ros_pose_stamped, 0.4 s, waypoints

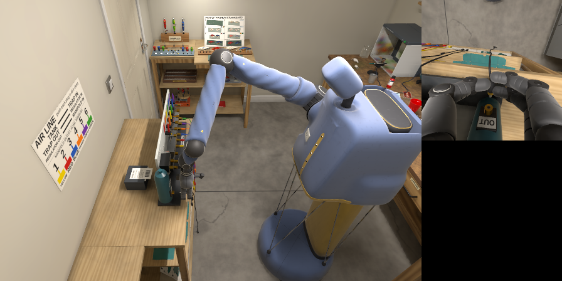R 773 103 917, 7 -5 -100, -4 100 -5, 1, tips 0 -14 160, 15 7 161, -15 13 162. Base. Camera 657 935 2076, -1 -73 -69, -100 1 0
pose: {position: {x: 0.7729, y: 0.1029, z: 0.9173}, orientation: {x: -0.019, y: 0.999, z: -0.026, w: 0.033}}
gripper: {position: 0.0010}
thumb: {thumb_x: 0.0000, thumb_y: -0.0138, thumb_z: 0.1599}
index: {index_x: 0.0152, index_y: 0.0065, index_z: 0.1611}
middle: {middle_x: -0.0152, middle_y: 0.0129, middle_z: 0.1617}
base: {forward: 0.0000, left: 0.0000, turn_left: 0.000}

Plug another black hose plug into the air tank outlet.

pose: {position: {x: 0.7712, y: 0.1036, z: 0.9181}, orientation: {x: -0.020, y: 0.999, z: -0.027, w: 0.035}}
gripper: {position: 0.0000}
thumb: {thumb_x: 0.0000, thumb_y: 0.0013, thumb_z: 0.1498}
index: {index_x: 0.0152, index_y: -0.0055, index_z: 0.1530}
middle: {middle_x: -0.0152, middle_y: -0.0010, middle_z: 0.1537}
base: {forward: -0.0001, left: 0.0006, turn_left: -0.001}
